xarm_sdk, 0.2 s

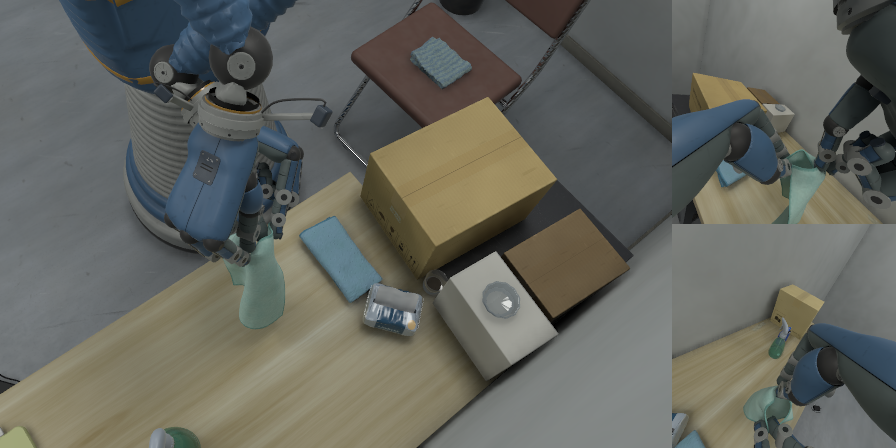R 689 -258 1038, 15 9 -98, 36 -93 -3, 0, tips 25 62 199, 32 84 201, 11 72 101, -19 69 90. L 659 -183 983, 73 -43 -53, -53 -85 -4, 0, tips 27 -58 199, 31 -83 200, 11 -72 101, -18 -68 90. Camera 1036 -417 1915, -30 32 -90, 61 79 7
right.set_servo_cartesian([688.8, -257.6, 1038.4, -178.3, -9.9, 20.6])
right.set_gripper_position(0)
right.move_thumb(25.1, 62.0, 198.8)
right.move_index(31.7, 84.4, 200.7)
right.move_middle(10.9, 72.0, 100.8)
right.move_ring(-18.6, 68.8, 89.6)
left.set_servo_cartesian([659.2, -183.2, 983.2, -176.0, -57.6, -35.4])
left.set_gripper_position(0)
left.move_thumb(26.6, -58.5, 198.9)
left.move_index(30.6, -83.2, 200.3)
left.move_middle(11.1, -72.2, 100.9)
left.move_ring(-18.5, -68.5, 90.0)

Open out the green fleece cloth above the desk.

right.set_servo_cartesian([687.3, -262.3, 1035.2, -177.8, -15.5, 26.0])
right.move_thumb(28.3, 83.0, 192.0)
right.move_index(34.3, 63.3, 193.8)
right.move_middle(10.9, 71.7, 101.0)
left.set_servo_cartesian([659.6, -179.8, 996.9, -176.1, -53.7, -45.1])
left.move_thumb(28.0, -80.1, 191.8)
left.move_index(34.2, -64.8, 193.8)
left.move_middle(11.1, -71.6, 101.5)
left.move_ring(-18.4, -68.4, 90.4)
